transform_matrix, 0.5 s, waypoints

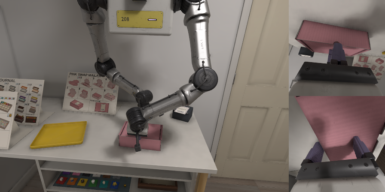R 89 30 878, 6 0 -100, 99 -8 6, 85. L 214 17 896, -50 4 -87, -8 -100 0, 0. Base. Camera 913 77 1401, -92 -5 -38, -7 100 3
right matrix: 0.084 0.995 0.062 0.089 0.996 -0.084 -0.004 0.030 0.001 0.062 -0.998 0.878; gripper: 0.085
left matrix: 0.863 -0.084 -0.498 0.214 -0.075 -0.996 0.039 0.017 -0.500 0.003 -0.866 0.896; gripper: 0.000
base: 0.000 0.000 0.000

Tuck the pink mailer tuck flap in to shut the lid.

right matrix: 0.085 0.996 0.043 0.086 0.996 -0.084 -0.004 0.024 0.000 0.043 -0.999 0.908; gripper: 0.045
left matrix: 0.863 -0.084 -0.498 0.198 -0.075 -0.996 0.039 0.040 -0.500 0.003 -0.866 0.919; gripper: 0.034
